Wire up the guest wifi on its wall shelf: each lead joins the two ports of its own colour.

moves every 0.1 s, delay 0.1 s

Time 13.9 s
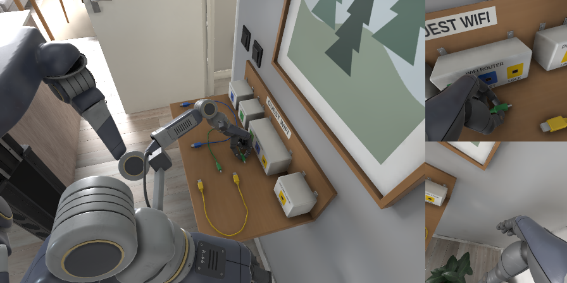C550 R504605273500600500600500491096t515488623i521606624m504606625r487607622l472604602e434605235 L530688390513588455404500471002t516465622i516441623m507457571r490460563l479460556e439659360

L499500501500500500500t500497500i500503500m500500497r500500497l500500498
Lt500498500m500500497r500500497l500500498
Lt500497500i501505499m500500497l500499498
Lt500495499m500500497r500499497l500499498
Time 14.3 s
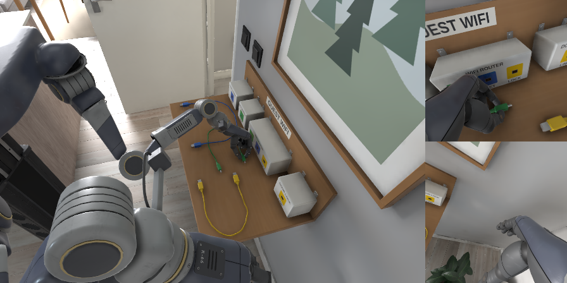C550 R503605273500600500600500491096t515488623i521606624m504606625r487607622l472604602e434605235 L530688390513588455404500472001t516465623i516441624m507457567r490460559l479460554e439659361

L499499500t500493498i501507498m500500497l500499498
L499495501t500491497i501509497m500499498
L498489502500497500500t500494498i500507498r499499499l500499499
L498484504500493500500t501493498i501508498m500499499
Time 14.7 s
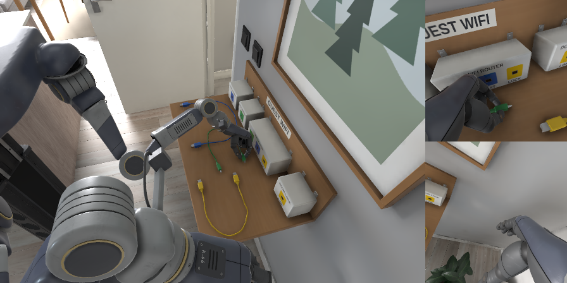C550 R504605273500600500600500491096t515488623i521606624m504606625r487607622l472604602e434605235 L530686391513588455404500471000t516464623i516441624m507456564r490459557l478459551e439658360

L497480504500488499500r500498499
L496479505500484499500t501492498i502509497e495491485
L495481509500482500500t501491498i502510497
L494485514500481500500t501490497
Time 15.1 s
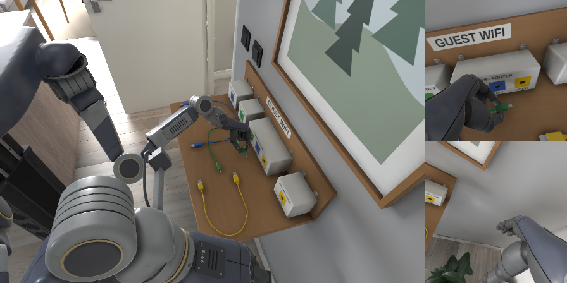C550 R504605273500600500600500491096t515488623i521606624m504606625r487607622l472604602e434605235 L529678393522588459412500453001t516464623i516441624m507455563r490457556l478458551e437656356

L494488518500480500500t501489497i501511497
L493492521500480500500i501512496r499500500
L492494521500481500500t501488496
L492496521500481500500t501487496i502513495
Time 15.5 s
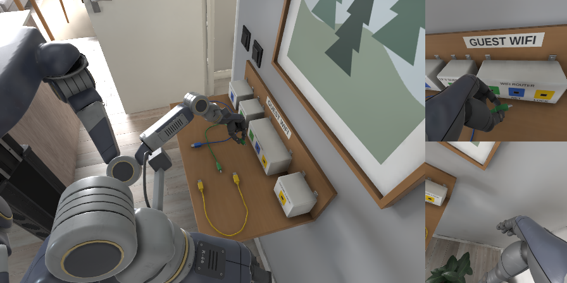C550 R504605273500600500600500491096t515488623i521606624m504606625r487607622l472604602e434605235 L527674401533588467430500429001t516464624i516442625m507455563r490457556l478458551e435653351

L493498521500481500500i502514495e499493493
L493499522500481500500t502486496
L492500522500481500500t502486495
L492500521500481500500i503515494
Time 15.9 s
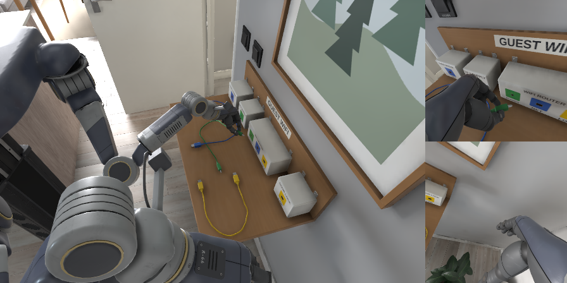C550 R504605273500600500600500491096t515488623i521606624m504606625r487607622l472604602e434605235 L524673412542588479456500410000t516464624i516441625m507455563r490457556l478458551e434650348

L493501521500481500500t502485495
L493501522500481500500i503516494
L493502522500481500500
L494503521500481500500t502484494
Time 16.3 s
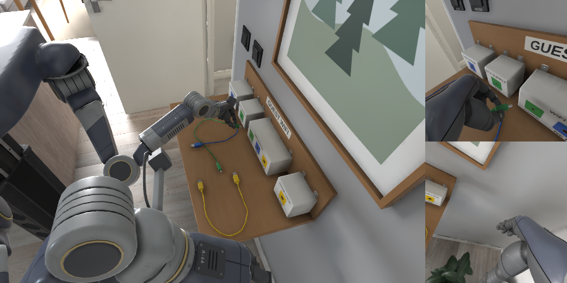C550 R504605273500600500600500491096t515488623i521606624m504606625r487607622l472604602e434605235 L522674420546588490480500402000t516464624i517442625m507455563r490457556l478458551e435649348

L494504521500480500500i502517493
L495506520500480500500
L496508519500481500500t502483494
L497509517500483500500i503518493e510498508
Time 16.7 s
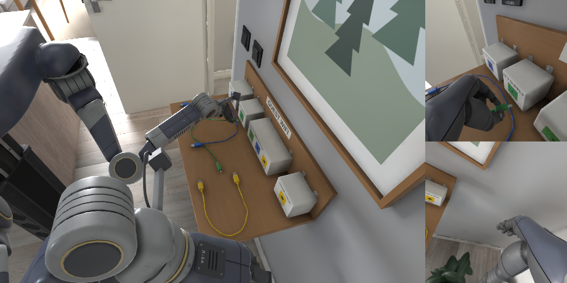C550 R504605273500600500600500491096t515488623i521606624m504606625r487607622l472604602e434605235 L520677430547588506513500401000t516463624i516442625m507455563r490457556l478458551e440649351

L497509514500487500500t502482493e509498507
L497507510500492500500
hold
L499500502500499500500
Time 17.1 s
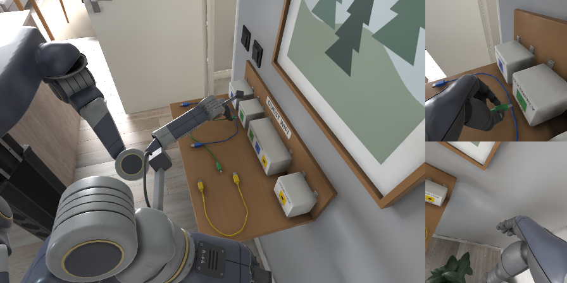C550 R504605273500600500600500491096t515488623i521606624m504606625r487607622l472604602e434605235 L519680435545588512526500403000t516463624i516442625m507455563r490457556l478458551e442648353

hold
L499500501
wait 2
L499500500
hold
L499500500
hold
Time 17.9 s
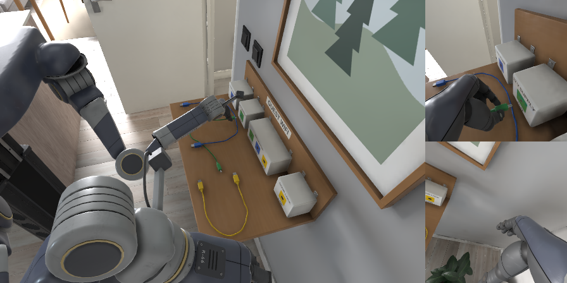C550 R504605273500600500600500491096t515488623i521606624m504606625r487607622l472604602e434605235 L519680434545588512526500403000t516463624i516441625m507455563r490457556l478458551e442649353

hold
L505499503500500497500
L510498505501501495500
L510498504
L507499503
